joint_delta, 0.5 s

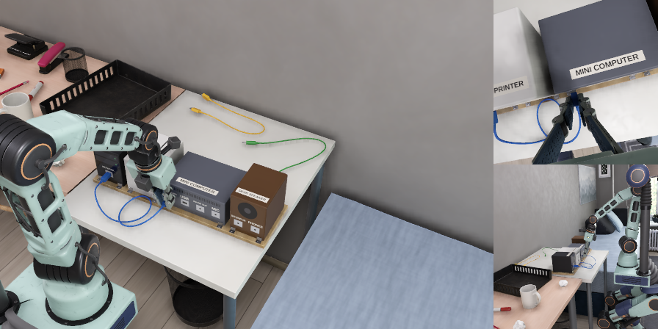R joints -19 -16 -22 142 -8 37 1, 344 -24 810, 28 1 -96, 4 -100 0, 12. Torso joints 132. Base. Camera -449 -637 1815, 67 32 -66, 46 -89 4

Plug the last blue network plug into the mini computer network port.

R495517493490508487491494 B500500500
